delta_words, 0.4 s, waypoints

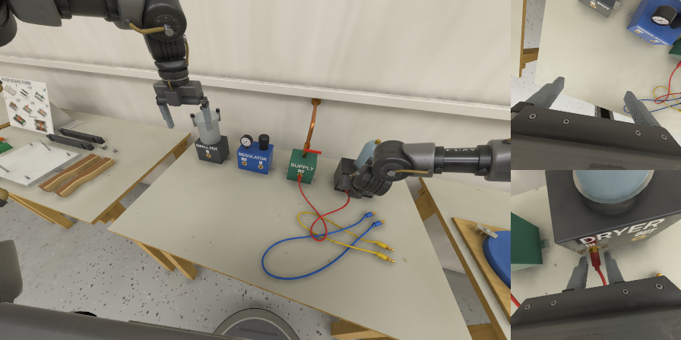R 369 528 438, 18 83 53, 95 0 -32, 30. L -201 262 470, 0 100 0, 99 0 -11, 110. Base. Camera 1432, 0 70 72, 100 0 0

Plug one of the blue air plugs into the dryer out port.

R left 2 up 8 near 3 tipaway 0 L right 0
